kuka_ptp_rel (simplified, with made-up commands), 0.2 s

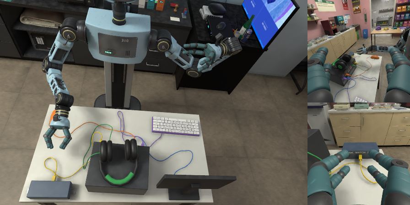R joints 5 32 -19 115 -11 -44 134, 598 -242 134, 96 0 -29, -1 -100 0, 36, tips 18 -26 131, 19 26 131, -19 26 131, -19 -26 131. L joints 5 51 62 115 -41 95 -120, 297 337 485, 40 -91 -8, -91 -39 -14, 112, tips 19 66 131, 19 -66 131, -19 -66 131, -19 66 131. Torso joints 686. Base. Camera 963 44 1084, -56 15 -82, 2 99 17

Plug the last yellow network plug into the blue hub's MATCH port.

R: PTP_REL {A1 -0.40, A2 -0.04, A3 0.20, A4 0.28, A5 -0.29, A6 0.24, A7 0.16}
R: GRIP(35.7)
L: PTP_REL {A1 -0.01, A2 -0.01, A3 0.09, A4 -0.05, A5 0.04, A6 0.08, A7 0.01}
SET_base({forward -12.2, left 34.8, turn_left 0.00})
